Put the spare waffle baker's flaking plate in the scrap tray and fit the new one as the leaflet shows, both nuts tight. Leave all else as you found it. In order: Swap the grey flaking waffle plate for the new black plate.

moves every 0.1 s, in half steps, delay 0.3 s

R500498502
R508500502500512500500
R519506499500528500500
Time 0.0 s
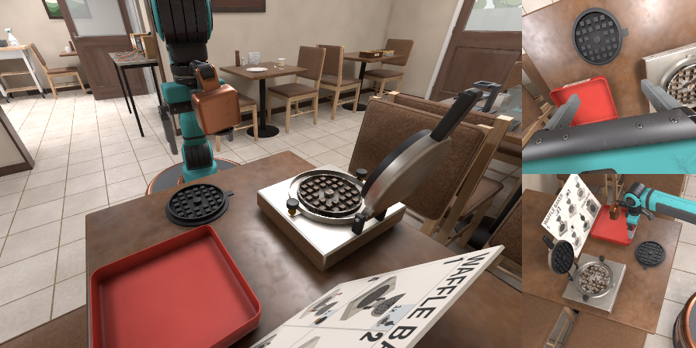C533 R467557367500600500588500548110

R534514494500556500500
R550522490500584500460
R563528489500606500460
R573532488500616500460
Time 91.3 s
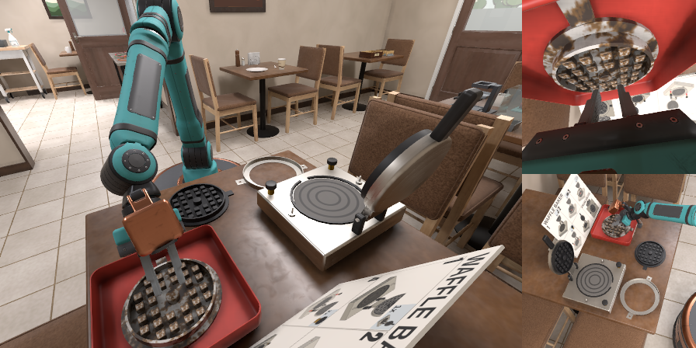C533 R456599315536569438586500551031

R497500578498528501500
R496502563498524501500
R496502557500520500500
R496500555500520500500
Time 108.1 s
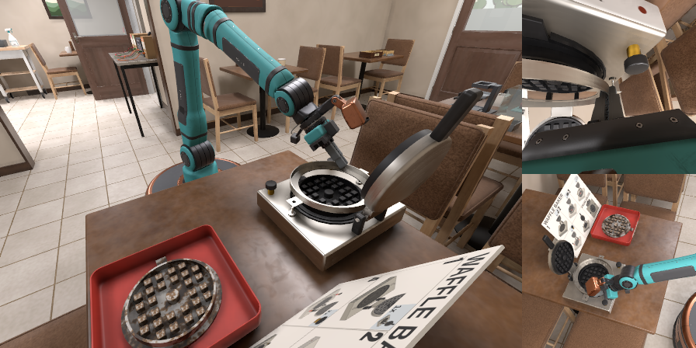C533 R555587393558569457550511586004

R496494499496500501500
hold
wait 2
R496500499
R496504499500500500500
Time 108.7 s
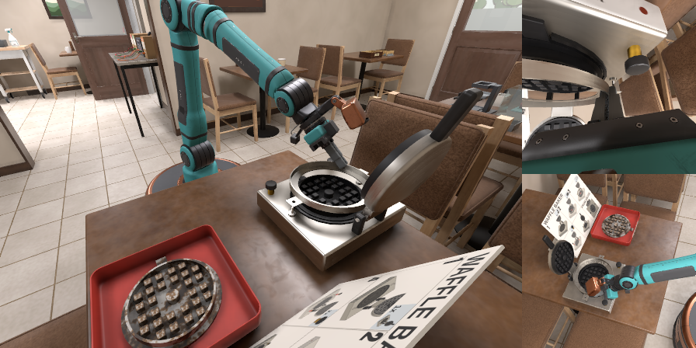C533 R555587393558569457550511586004

R496508501502502499500
R496508501
R496510501
R498510500
R498514500
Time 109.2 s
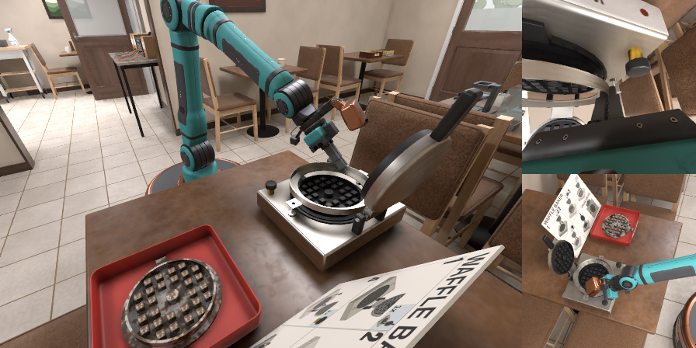C533 R555589393558569458551509586004

R498516501
R496518501
R496516501
R496510499
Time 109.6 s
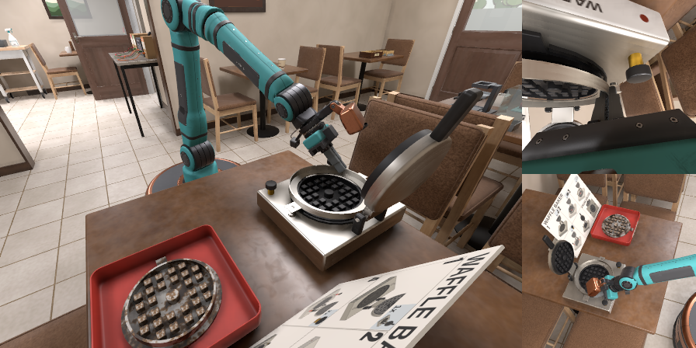C533 R555591392558569458551509585004

hold
hold
hold
R498500500500500500510
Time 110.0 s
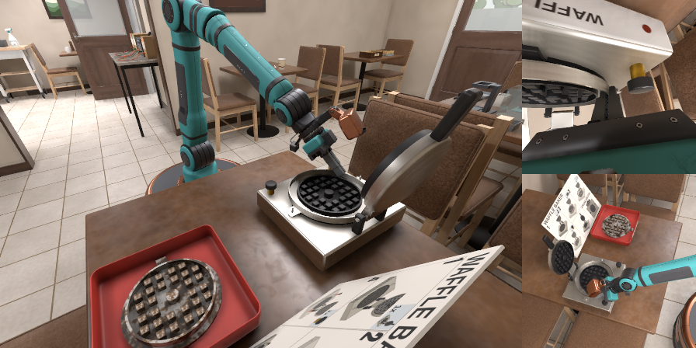C533 R555594392559569458551509586004

hold
hold
R498498501
hold
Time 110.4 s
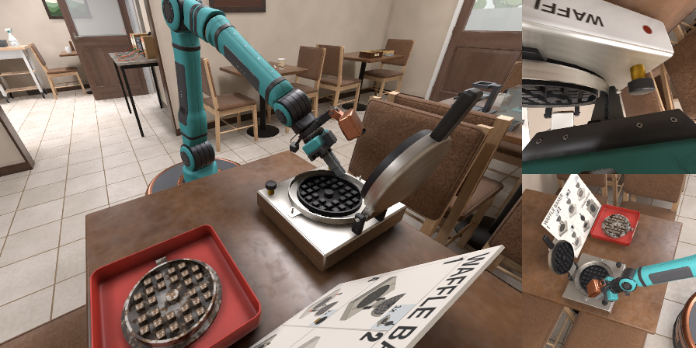C533 R555594392559569458551509586014

hold
hold
R498486501
R498470501
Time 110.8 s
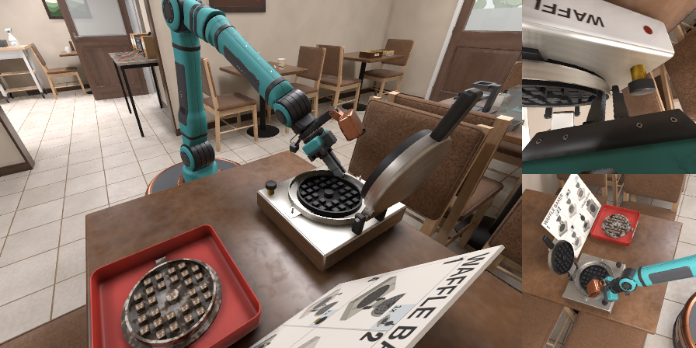C533 R555594392559569458551509586014

R498452501500498502500
R499446504501494504500
R498454514501476519500
R498470524502456533500
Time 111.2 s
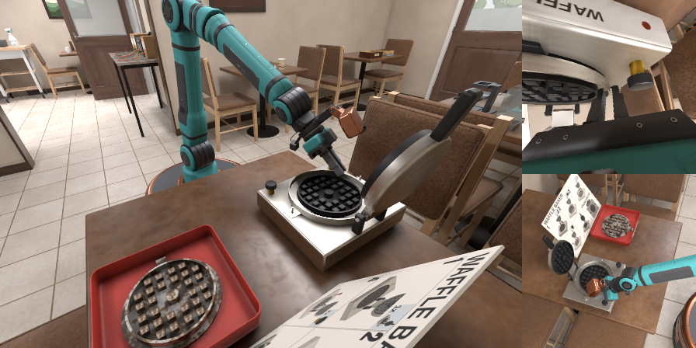C533 R555591393558569458551509586014

R494486532501440546500
R493494535502434550528
R491498535503432552500
R491498535505432555500
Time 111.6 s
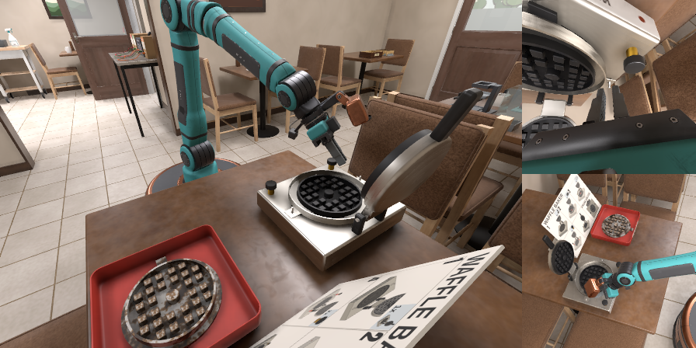C533 R555585396554579470530515594014

R489498534505430555500
R487496534503430554500
R488496532503432552500
R489496528504438549500
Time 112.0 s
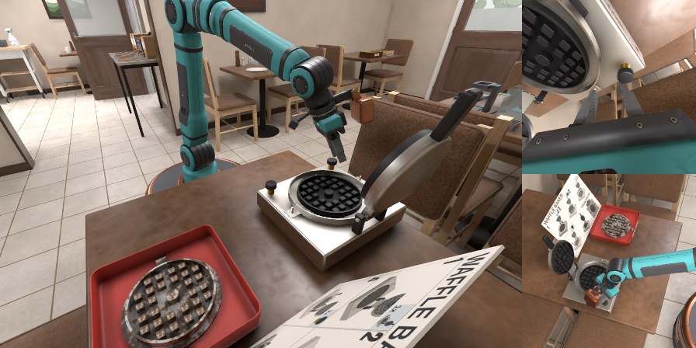C533 R553585402530595492478515596042

R490500522504450540500
R492504516503464530500
R493502511502480517500
hold
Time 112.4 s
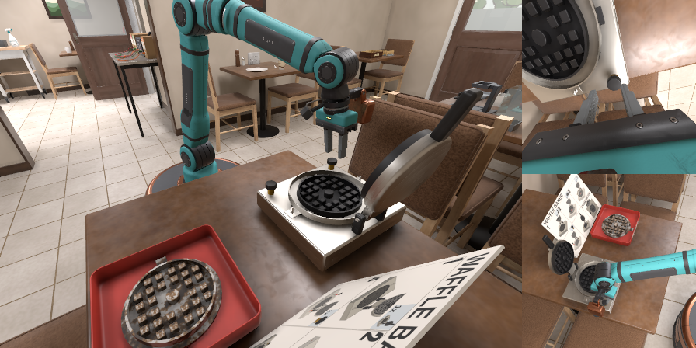C533 R552585406508600499446505584042

hold
hold
R498516500
R498532500
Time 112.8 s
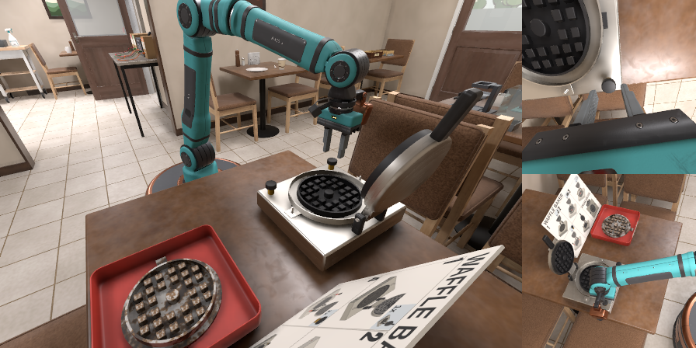C533 R551585408500600500439500579042

R498542500
R498536501
R498522501
hold
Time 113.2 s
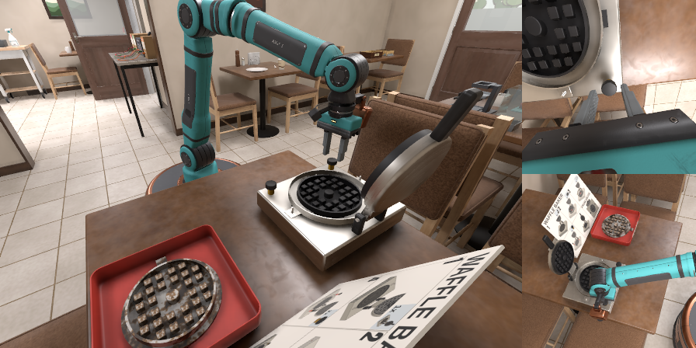C533 R551590407500600501439500579042

hold
R498498501500500500478
hold
hold
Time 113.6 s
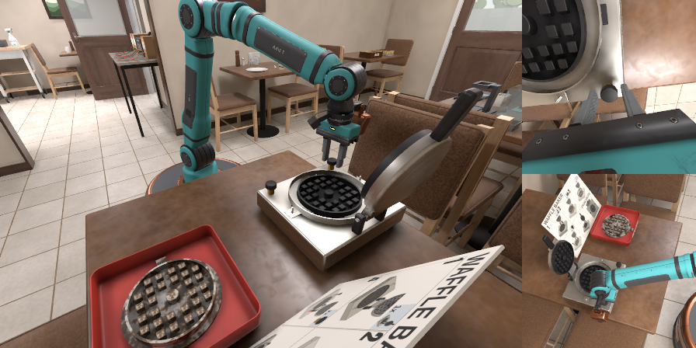C533 R551593407500600500439500579042

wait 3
R498484500
R498472500500498500500
R498464500498486500500
R498462500498474500500
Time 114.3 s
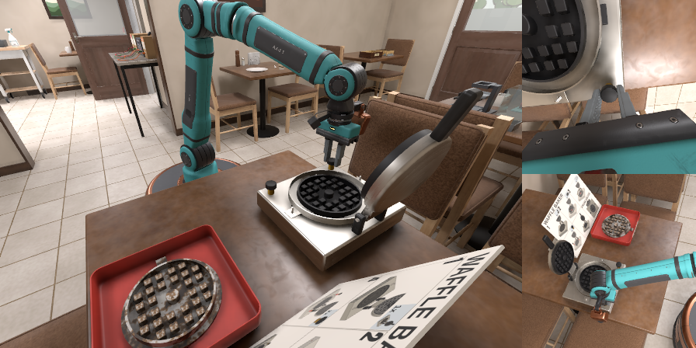C533 R551593407500600500439500579029

R501464496500456500500
R507470489500442500500
R519480472500418500500
R534488455500398500500
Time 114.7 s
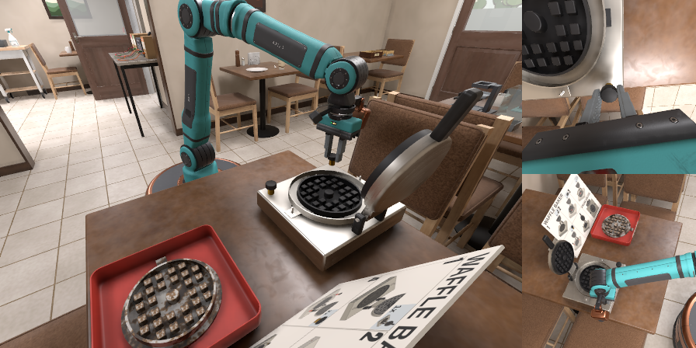C533 R551588407500600500431500573029

R542494440500384500500
R545498435500378500500
R545498437500380500500
R542498440500388500500
